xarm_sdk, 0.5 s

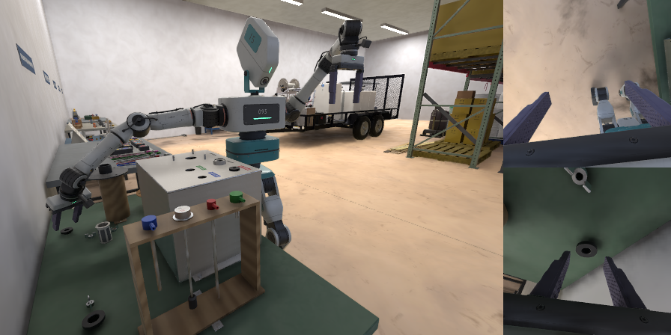R 56 -869 53, -46 -32 -83, 58 -82 0, 58. L 456 207 510, 0 0 -100, 0 -100 0, 128. Base. Camera 1153 -592 522, -85 45 -28, 47 88 -2
right.set_servo_cartesian([55.6, -868.6, 53.0, 179.9, 34.1, 35.2])
right.set_gripper_position(385)
left.set_servo_cartesian([455.7, 207.5, 509.8, -180.0, -0.1, 0.0])
left.set_gripper_position(850)
base.move(0.0, 0.0, 0.0)

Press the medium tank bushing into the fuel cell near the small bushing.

right.set_servo_cartesian([43.4, -874.8, 27.2, 179.9, 34.1, 35.2])
base.move(0.1, 0.1, 0.0)
